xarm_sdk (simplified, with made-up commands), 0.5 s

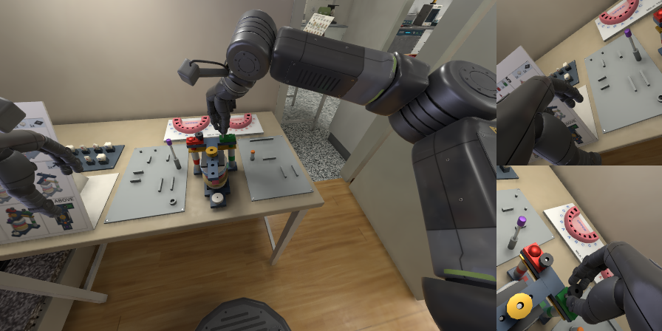R 564 -31 994, -1 0 -100, 92 40 0, 13, tips 14 32 124, 24 59 126, 6 61 125, -10 42 56, -22 42 51. L 394 248 1013, 1 0 -100, -99 -17 -1, 74, tips 15 -2 124, 24 -91 126, 7 -92 125, -10 -40 66, -21 -39 59. Base. Camera 171 -16 1249, 67 -16 -72, -20 -98 4
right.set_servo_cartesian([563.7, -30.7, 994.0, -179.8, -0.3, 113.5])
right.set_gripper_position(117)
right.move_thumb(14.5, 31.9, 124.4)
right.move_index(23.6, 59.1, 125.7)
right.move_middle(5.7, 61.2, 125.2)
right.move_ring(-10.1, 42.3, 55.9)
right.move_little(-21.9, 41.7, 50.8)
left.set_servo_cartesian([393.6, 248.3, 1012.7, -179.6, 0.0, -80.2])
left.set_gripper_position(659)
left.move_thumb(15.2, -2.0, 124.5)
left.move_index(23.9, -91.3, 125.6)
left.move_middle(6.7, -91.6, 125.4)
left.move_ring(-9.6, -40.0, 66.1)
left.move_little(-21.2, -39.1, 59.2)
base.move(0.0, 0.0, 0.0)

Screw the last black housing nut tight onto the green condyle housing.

right.set_servo_cartesian([563.2, -30.8, 980.4, -179.8, -0.3, 113.5])
right.set_gripper_position(3)
right.move_thumb(16.6, 46.6, 119.8)
right.move_index(22.1, 51.1, 123.0)
right.move_middle(5.5, 53.8, 122.3)
right.move_ring(-10.6, 41.8, 56.5)
right.move_little(-21.2, 40.9, 51.4)
left.set_servo_cartesian([393.7, 248.2, 1012.8, -179.6, 0.0, -80.2])
left.set_gripper_position(661)
left.move_thumb(15.2, -1.6, 124.5)
left.move_index(23.9, -91.4, 125.5)
left.move_middle(6.7, -91.8, 125.4)
left.move_ring(-9.7, -40.0, 66.2)
left.move_little(-21.0, -39.1, 59.2)
base.move(0.1, -0.1, 0.0)
